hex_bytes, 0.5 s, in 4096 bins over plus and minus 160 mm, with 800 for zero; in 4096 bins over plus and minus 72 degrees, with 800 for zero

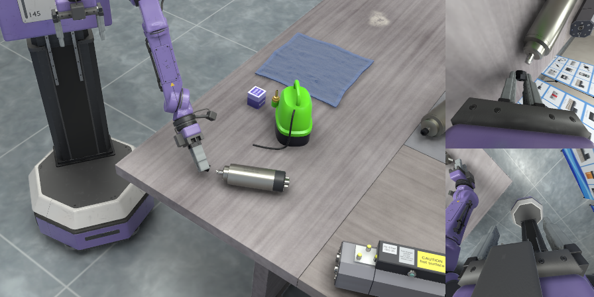R -353 852 1284, 0 100 0, -95 0 -31, 94. L -37 1218 1172, 38 66 -65, 23 -75 -62, 18. Camera 2007, 1 70 72, 100 -2 0

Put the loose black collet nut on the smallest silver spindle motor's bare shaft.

80080080080080080000080A8398417EA807888FFF
